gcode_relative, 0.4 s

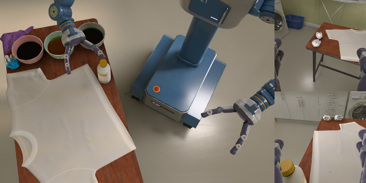R 597 -325 949, 52 83 -23, 85 -53 3, 126, tips 0 -75 146, 12 74 147, -12 74 147. L 629 235 1035, 85 -42 -31, -44 -90 1, 126, tips 0 75 145, 12 -74 147, -12 -74 147. Camera 1011 61 1886, -40 -14 -91, -48 87 7

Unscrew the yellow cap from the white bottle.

T1 G91 G1 X-2.6 Y1.1 Z-0.2 A-1.8 B2.6 C-0.6 S108.0
T1 M100 (thumb) 0.0 12.0 0.0
T1 M100 (index) 0.0 -12.0 0.0
T1 M100 (middle) 0.0 -12.0 0.0
T2 G91 G1 X0.1 Y0.0 Z-0.2 A-0.1 B0.1 C0.1 S126.1
